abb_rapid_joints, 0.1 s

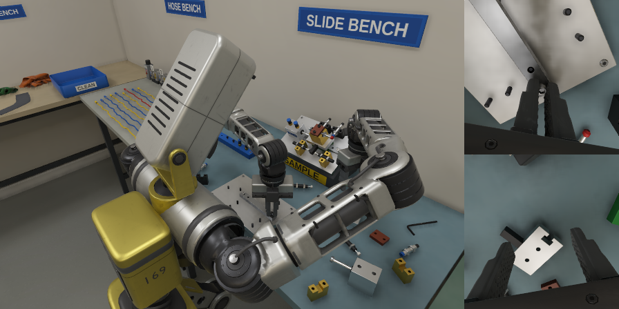R joints 115 21 -119 70 -61 82 -31, 540 -140 87, 0 0 -100, 95 -32 0, 62. L joints 99 10 -91 112 -82 87 -33, 307 -32 43, 0 0 -100, 72 -69 0, 8. Torso joints 324. Base. Camera -136 -461 659, 49 67 -55, 78 -62 -6
T_ROB_R: MoveAbsJ [114.8,21.1,-118.6,69.7,-61.4,81.6,-30.9], vmax, fine, tool0;
T_ROB_R: g_MoveTo 62.2;
T_ROB_L: MoveAbsJ [99.1,10.2,-91.4,111.6,-81.7,86.8,-32.9], vmax, fine, tool0;
T_ROB_L: g_MoveTo 8.4;
Set_torso [324.4];
Set_base [0.0,0.0,0.0];

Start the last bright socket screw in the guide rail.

T_ROB_L: MoveAbsJ [97.4,10.4,-89.9,111.7,-82.7,88.5,-63.3], vmax, fine, tool0;
T_ROB_L: g_MoveTo 0.0;
